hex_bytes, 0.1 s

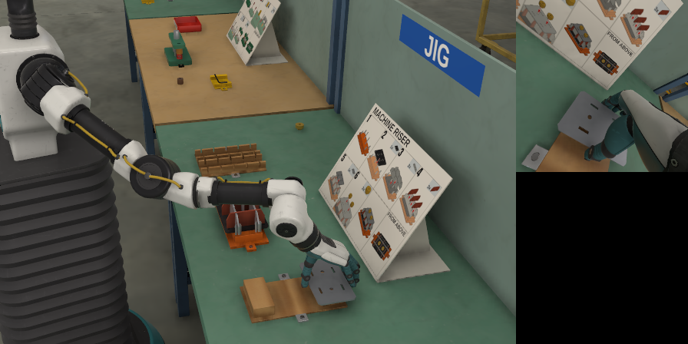R 165 924 1121, -1 100 0, 97 1 24, 90, tips 15 -5 124, 21 100 126, 4 100 125, -13 100 122, -27 93 108. Base. Camera 960, 0 50 87, 100 -1 0

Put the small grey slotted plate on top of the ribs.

8008008008008008001558008008008008008008007EB8008007E67FF8027D7808800800800
